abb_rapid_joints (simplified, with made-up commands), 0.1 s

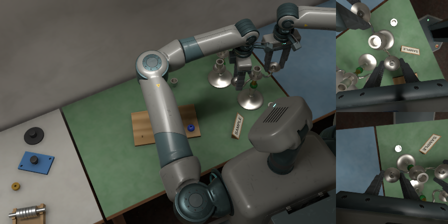R joints 111 57 -102 118 -77 90 -110, 518 -309 174, 0 0 -100, 17 98 0, 51. L joints 102 -2 -90 91 102 -90 -17, 510 -147 174, 0 0 -100, -94 34 0, 51. Torso joints 684. Base. Camera -280 407 1388, 53 -17 -83, -38 -92 -5
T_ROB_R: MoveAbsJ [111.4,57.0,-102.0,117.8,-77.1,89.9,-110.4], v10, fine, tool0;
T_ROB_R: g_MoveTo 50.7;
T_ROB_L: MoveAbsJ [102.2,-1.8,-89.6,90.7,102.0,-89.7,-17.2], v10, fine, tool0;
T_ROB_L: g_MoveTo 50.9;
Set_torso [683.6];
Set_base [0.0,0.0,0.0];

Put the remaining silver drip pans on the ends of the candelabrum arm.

T_ROB_R: MoveAbsJ [111.0,57.0,-102.1,117.9,-77.5,89.6,-110.3], v30, fine, tool0;
T_ROB_R: g_MoveTo 40.9;
T_ROB_L: MoveAbsJ [101.9,-1.8,-89.8,90.7,101.7,-89.5,-17.2], v30, fine, tool0;
T_ROB_L: g_MoveTo 41.0;
